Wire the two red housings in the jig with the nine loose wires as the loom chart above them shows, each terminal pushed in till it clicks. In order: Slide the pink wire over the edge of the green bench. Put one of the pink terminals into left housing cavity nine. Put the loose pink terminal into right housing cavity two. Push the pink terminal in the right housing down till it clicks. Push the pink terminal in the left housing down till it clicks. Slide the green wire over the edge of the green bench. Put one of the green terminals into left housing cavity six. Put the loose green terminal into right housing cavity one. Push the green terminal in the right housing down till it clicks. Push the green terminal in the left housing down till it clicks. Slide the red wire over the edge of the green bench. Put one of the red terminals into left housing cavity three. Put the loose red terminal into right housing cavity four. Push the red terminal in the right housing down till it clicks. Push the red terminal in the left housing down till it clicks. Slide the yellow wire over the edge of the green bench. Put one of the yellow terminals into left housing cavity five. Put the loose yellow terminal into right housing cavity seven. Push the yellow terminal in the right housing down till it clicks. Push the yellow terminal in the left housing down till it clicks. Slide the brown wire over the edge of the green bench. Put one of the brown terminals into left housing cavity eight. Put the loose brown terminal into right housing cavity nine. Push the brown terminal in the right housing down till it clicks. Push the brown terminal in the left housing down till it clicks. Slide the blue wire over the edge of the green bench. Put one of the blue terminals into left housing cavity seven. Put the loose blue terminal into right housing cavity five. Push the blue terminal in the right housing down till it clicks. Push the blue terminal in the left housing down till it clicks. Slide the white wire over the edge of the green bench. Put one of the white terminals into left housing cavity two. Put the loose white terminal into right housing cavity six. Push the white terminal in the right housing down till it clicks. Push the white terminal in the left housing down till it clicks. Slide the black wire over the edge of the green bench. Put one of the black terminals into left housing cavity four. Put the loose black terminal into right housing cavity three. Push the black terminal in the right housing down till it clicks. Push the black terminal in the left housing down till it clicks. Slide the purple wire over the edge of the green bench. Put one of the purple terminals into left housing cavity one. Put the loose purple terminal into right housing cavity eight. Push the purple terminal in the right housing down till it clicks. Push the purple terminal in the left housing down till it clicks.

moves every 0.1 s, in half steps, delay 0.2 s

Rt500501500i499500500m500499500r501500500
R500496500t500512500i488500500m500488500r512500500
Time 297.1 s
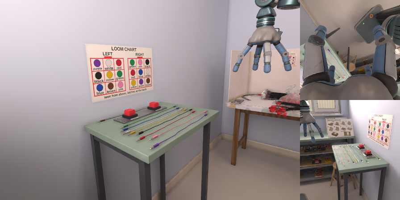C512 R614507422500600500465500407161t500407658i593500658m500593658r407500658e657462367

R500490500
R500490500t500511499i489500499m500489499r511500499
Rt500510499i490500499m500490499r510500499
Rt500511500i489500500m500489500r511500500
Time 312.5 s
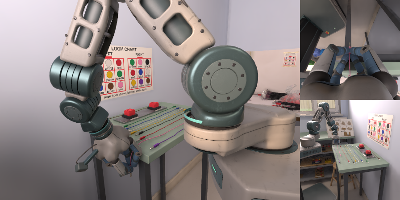C512 R479577365532587536488466593004t500488656i511500657m500511657r487500657e487456331

R499480498500492500500
R496458495502480499500t500514492i478500485m500478485r522500485
R495434493503470501500t500510495i483500490m500483490r517500490
R495416491503464501500t500506498i489500494m500488494r511500494
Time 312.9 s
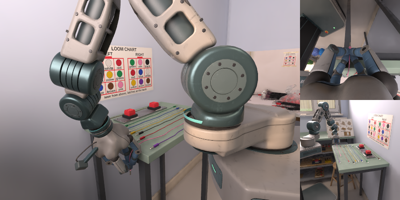C512 R478572365530587539482465592001t500489655i509500656m500509656r489500656e490453330

R495408493502460499500
R492406496504458499500t500507497i488500493m500487493r513500493
R489400500504452500500t500508496i486500492m500485491r515500492
R488394502504446500500t500509495i485500491m500484490r516500491
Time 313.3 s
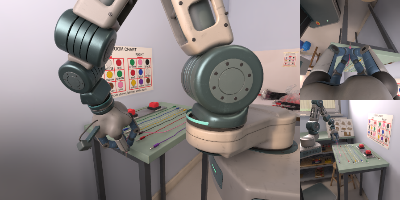C512 R476550364514587548453463580002t500489656i508500656m500510657r488500656e510444325

R489392506504444500500i484500491m500483490r517500490
R488396509504444499500t500510494i483500490m500481489r518500489e609500511
R486400509504442499500t500511494i482500489m500480488r519500488e600510512
R487400511506442500500t500511493i481500488m500479487r520500487
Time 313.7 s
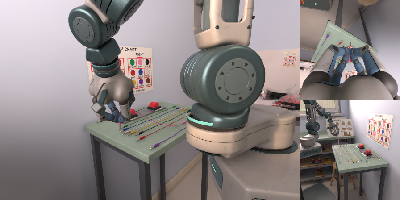C512 R473528365492586551424461553001t500490656i508500656m500510657r488500656e536441327

R489402510506444500500t500512493i480500487m500478486r521500487
R487402511504444500500t500513493i479500486m500477485r522500486
R486402509504444500500t500511494i481500488m500480487r520500488
R487402511504444500500t500507496i487500492m500485491r515500492
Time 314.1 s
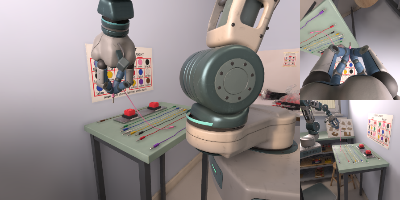C512 R470509366473584546411460520000t500490655i508500656m500509656r489500656e554446331

R485402512504444500500t500503498i493500496m500491495r509500495
R485402512504442500500t500502499i495500498m500494497r506500497
R485400512503442501500t500503499i494500497m500492496r507500496
R487404516503444501500t500504498i492500496m500491495r509500495
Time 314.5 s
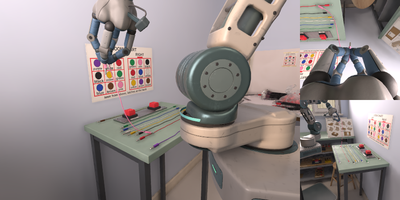C512 R467485368453583531412459475003t500489656i509500656m500510657r488500657e561450334

R493442528502452499500t500505498i491500495m500489495r510500495
R503484542501458497500t500506497i490500494m500488494r512500494
R511514552500464496500t500507497i489500494m500487493r513500493e535508628
R518544560502470493500t500508496i487500493m500486492r514500492e548502625
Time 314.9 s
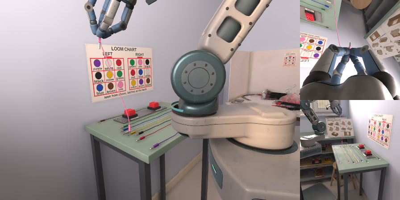C512 R465475373447583516424461449002t500489656i508500656m500510657r488500657e562452349

R524572564501474491500i486500492m500485491r515500491e554488623
R527584567499474492500t500509495i485500491m500483490r516500490e549474599
R529586566499474492500t500506497i490500494m500488493r512500493
R529586562497474491500t500502499i496500498m500494497r507500497
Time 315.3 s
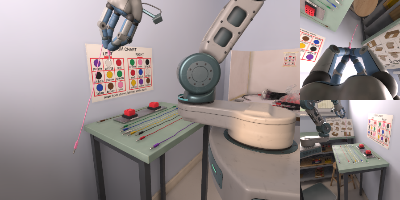C512 R470488387449586507434466433001t500490656i507500656m500510657r488500657e572450372

R526584565497474491500
R523582575499474492500
R522576582499476492500
R517564587499476492500
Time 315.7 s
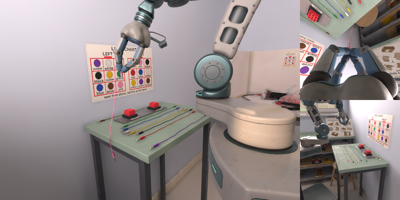C512 R476507403456590496448471420002t500489656i508500656m500510657r488500657e571444377

R514552595501478491500
R510540603501478491500
R505528605502480493500
R502520608502482493500
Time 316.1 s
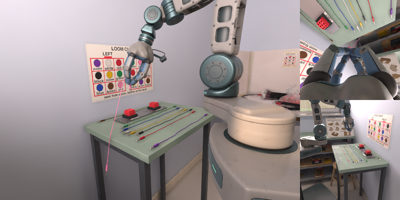C512 R479517421462592489459473413002t500489656i508500656m500510657r488500657e559441388

R498516605502484493500
R493520596500486496500
R491526578501490497500
R488526547502494499500
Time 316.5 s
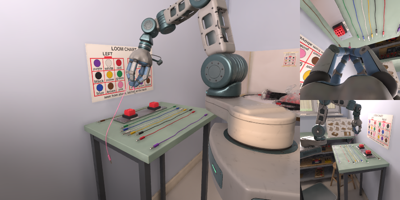C512 R479521444468594485470475408002t500489656i508500656m500510657r488500657e547445407

R487520517
R491510503
hold
R500500500
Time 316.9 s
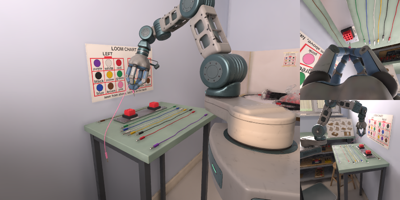C512 R477526450469594484472475407002t500489656i508500656m500510657r488500657e543448413

hold
hold
hold
hold
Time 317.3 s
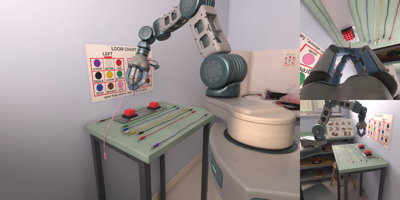C512 R477526450469594485472476407002t500489656i508500656m500510657r488500657e543448412

hold
hold
hold
hold
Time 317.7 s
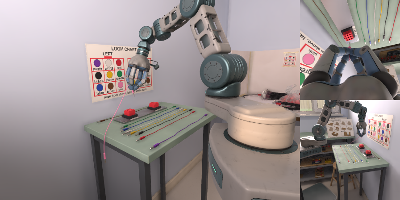C512 R477526450469594485472476407002t500489656i508500656m500510657r488500657e543448412

hold
hold
hold
R499522498494500513500
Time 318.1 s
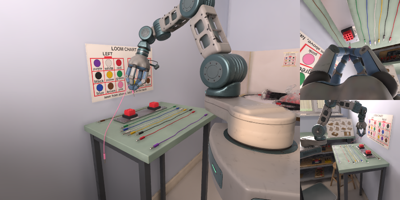C512 R477526450469594485472476407002t500489656i508500656m500510657r488500657e543448412

R499542496490502525500
R502550499492502520500
R502550499
R499546498
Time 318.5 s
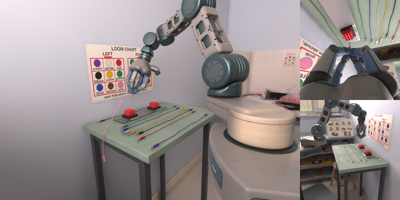C512 R476533450458589481475468409002t500489656i508500656m500510657r488500657e546449415

R500538500
R502528499
R500520500
R500516500
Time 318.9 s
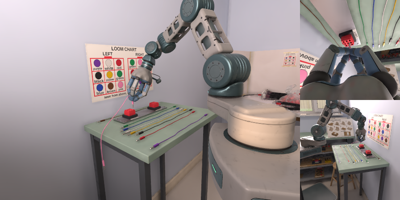C512 R476541449458589480475468409002t500489656i508500656m500510657r488500657e545450417

R500514500
R500510500
hold
hold
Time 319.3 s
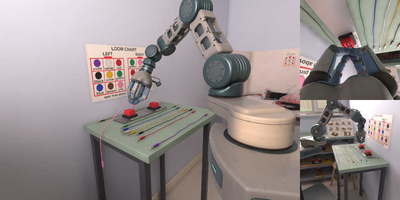C512 R476544449458589481475468409002t500489656i508500656m500510657r488500657e544451418

hold
hold
hold
hold
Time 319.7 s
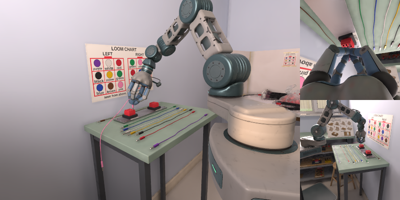C512 R476544449458589481475468409002t500489656i508500656m500510657r488500657e544451418

hold
hold
hold
hold
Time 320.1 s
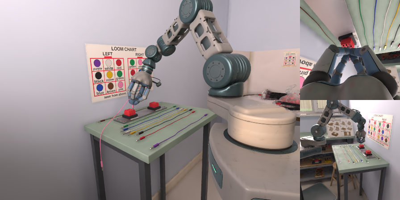C512 R476544449458589481475468409002t500489656i508500656m500510657r488500657e544451418

hold
R500504500
R500508500
R500512500
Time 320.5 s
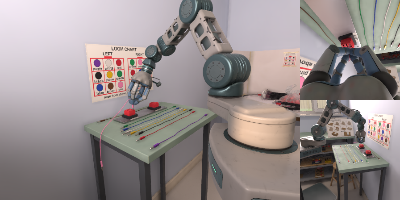C512 R476545450458589481475468409002t500489656i508500656m500510657r488500657e544451418

R500512500r507500496
R499508498t500499500i500500499m500498498r503500498
Rt500492501i509500501m500507500r495500500
Rt500488501i515500501m500512500r490500500
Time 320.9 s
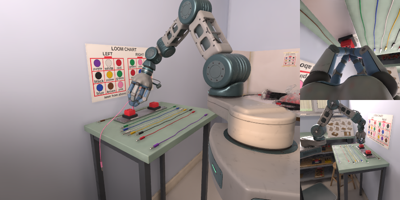C512 R476547450458589481475468409003t500489656i508500656m500510657r487500657e543452419

R500500500t500489501i515500501m500512500r489500500
Ri509500501m500508501r492500501
Rr497500500
Rr499500500
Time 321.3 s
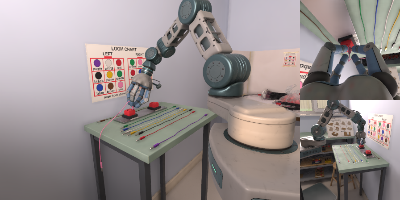C512 R476547449458589481475468409026t500477657i523500657m500522657r477500657e543452419

Rm500501500
R500496500
R500494500
hold
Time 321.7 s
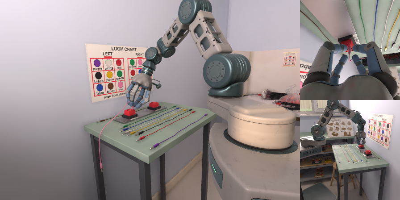C512 R476547449458589481475468409028t500476657i523500657m500523658r476500657e543452419

R500498500
hold
hold
hold
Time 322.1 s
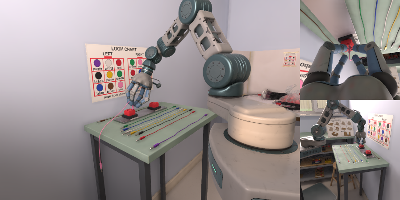C512 R476546449458589481475468409028t500476657i523500657m500523658r476500657e544451419

hold
hold
hold
hold
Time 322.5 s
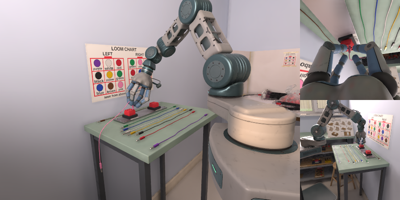C512 R476546449458589481475468409028t500476657i523500657m500523658r476500657e544451419

hold
hold
hold
hold
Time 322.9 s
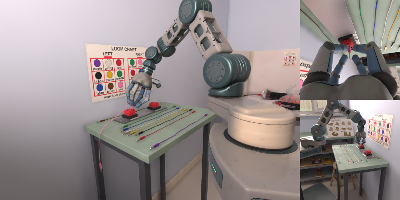C512 R476546449458589481475468409028t500476657i523500657m500523658r476500657e544451419

hold
hold
hold
hold
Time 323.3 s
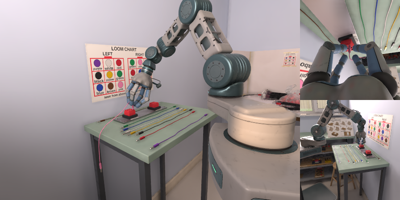C512 R476546449458589481475468409028t500476657i523500657m500523658r476500657e544451419

R500482500
R503464501
R504444499500502500500
R500436494500508500500
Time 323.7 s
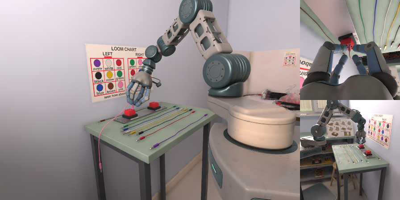C512 R476542450458589481475468409029t500476657i523500657m500523658r476500657e545450418

R486446469499526498500
R471462440499546496500
R461478425500560494500e515468409
R461492423500564496500e512476412
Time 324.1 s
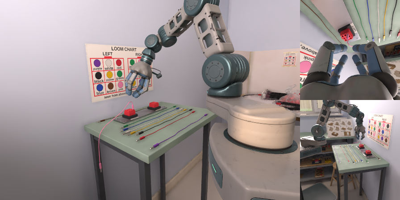C512 R474531443456589489457468415029t500476657i523500657m500523657r476500657e548444406

R461498425499564496500e504484419
R459500423499566496500
R456504427500566496500
R457510431501566497500
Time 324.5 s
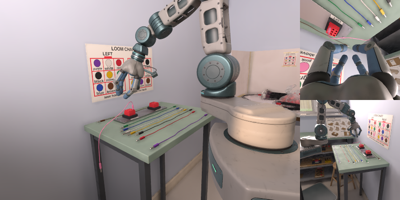C512 R464530425459591512419470451029t500476657i523500657m500524658r476500657e549441388

R454516434502566499500
R453522436502566499500
R453526443504566500500
R453530447505566502500
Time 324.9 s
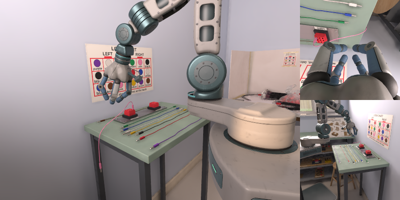C512 R456533414468591528405470489029t500476657i523500657m500524658r476500657e538441379

R453532449505566502500
R456536450505566502500
R457544454505566502500
R461552457507566502500
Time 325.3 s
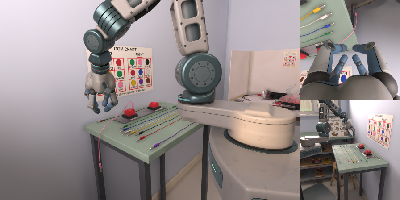C512 R446540403485589543411469534029t500476657i523500657m500524658r476500657e514443368

R465562464507564502500
R469574469504564500500
R477584479504560500500
R484592487504554500500
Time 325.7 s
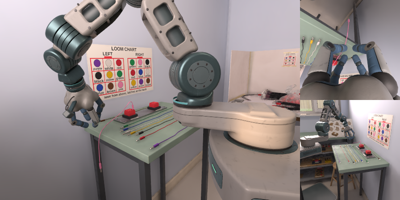C512 R439553395508587549438466571029t500476657i523500657m500524658r476500657e488454357

R490594491504550500500
R493592494504548500500
R495574498504536499500
R497550499502524499500
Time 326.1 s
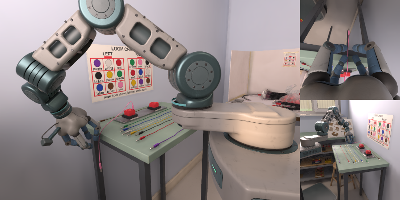C512 R437573392527585545470463588029t500476657i523500657m500524658r476500657e470472354

R500524500501512502500
R500508500
hold
hold
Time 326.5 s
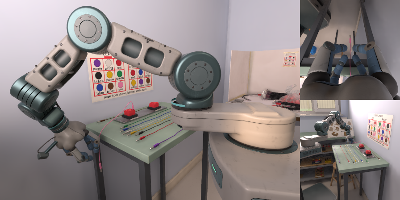C512 R437580392532585542480462590029t500476657i523500657m500524658r476500657e466479354

R501512502
R502528506501500497500
R502544510
R502554510504500499500
